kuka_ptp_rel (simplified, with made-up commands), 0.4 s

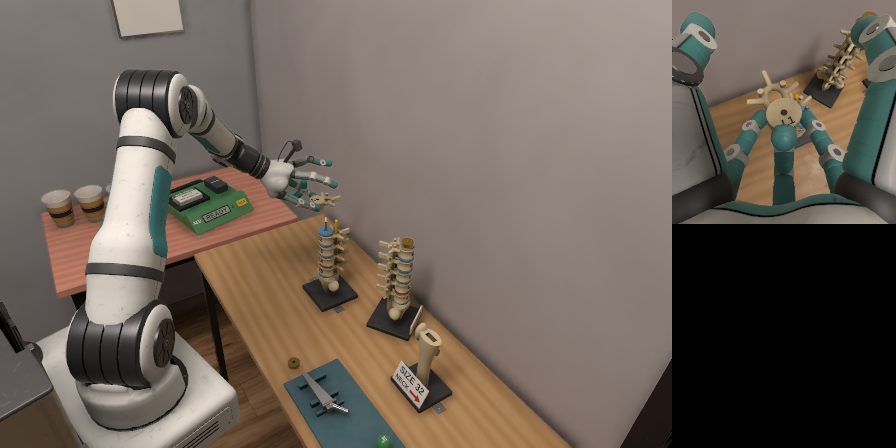R joints -40 39 91 -67 60 -96, 669 252 309, 63 -51 -58, -74 -17 -65, 81, tips 0 -97 141, 90 -29 140, 14 23 155, 12 -17 93, -26 -7 155. Torso joints 733. Base. Camera -75 -541 963, 60 57 -56, 70 -72 1

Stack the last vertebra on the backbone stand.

PTP_REL {A1 1.69, A2 -2.36, A3 4.34, A4 -1.73, A5 -0.37, A6 0.64}
GRIP(65.7)
